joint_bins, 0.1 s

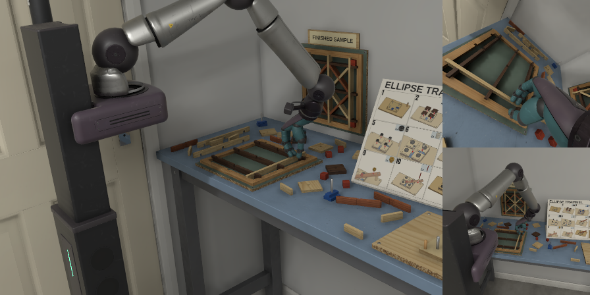R joints 24 70 -3 73 -142 -59 38, 529 -142 925, 0 -8 -100, 0 100 -8, 13, tips 15 32 124, 23 60 125, 6 60 125, -10 40 66, -22 39 60. Torso joints 888. Base. Camera -475 -1225 1508, 53 78 -35, 81 -59 -8

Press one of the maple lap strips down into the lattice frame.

128 129 128 127 128 128 128 42 128 128 128 128 128 128 128 128 128 128 128 128 128 128 128 128 128 128 128
